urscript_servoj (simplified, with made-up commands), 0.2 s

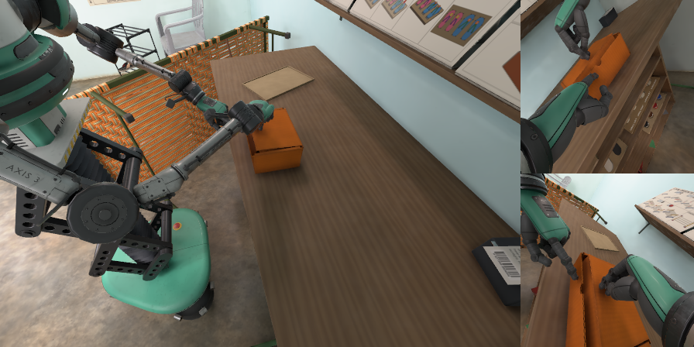R joints 36 21 -44 82 70 -46 -40, 535 23 905, 16 30 -94, 42 84 34, 0, tips 15 57 118, 23 46 124, 5 39 119, -10 43 56, -22 41 51. L joints 12 50 -45 112 30 -35 17, 419 126 827, 14 -11 -98, -80 57 -18, 0, tips 38 -83 86, 27 -144 96, 5 -41 64, -10 -38 58, -21 -37 55. Torso joints 344. Base. Camera 410 -581 1369, 13 65 -75, 97 -25 -4
right: servoj([0.6363, 0.3723, -0.7626, 1.4258, 1.2150, -0.7966, -0.6920])
right: rq_move(255)
right: set_thumb([0.015, 0.057, 0.118])
right: set_index([0.023, 0.046, 0.124])
right: set_middle([0.005, 0.039, 0.119])
right: set_ring([-0.010, 0.043, 0.056])
right: set_little([-0.022, 0.041, 0.051])
left: servoj([0.2116, 0.8790, -0.7800, 1.9499, 0.5269, -0.6134, 0.2892])
left: rq_move(255)
left: set_thumb([0.038, -0.083, 0.086])
left: set_index([0.027, -0.144, 0.096])
left: set_middle([0.005, -0.041, 0.064])
left: set_ring([-0.010, -0.038, 0.058])
left: set_little([-0.021, -0.037, 0.055])
set_torso([0.344])
set_base([0.000, 0.000, 0.0000])

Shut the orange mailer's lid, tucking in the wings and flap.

right: servoj([0.6302, 0.3780, -0.7713, 1.4308, 1.2158, -0.7852, -0.6907])
right: set_thumb([0.019, 0.075, 0.106])
right: set_index([0.019, 0.033, 0.117])
right: set_middle([0.005, 0.035, 0.116])
right: set_ring([-0.010, 0.043, 0.057])
right: set_little([-0.021, 0.042, 0.051])
left: servoj([0.2287, 0.8683, -0.7864, 1.9322, 0.5394, -0.6137, 0.2771])
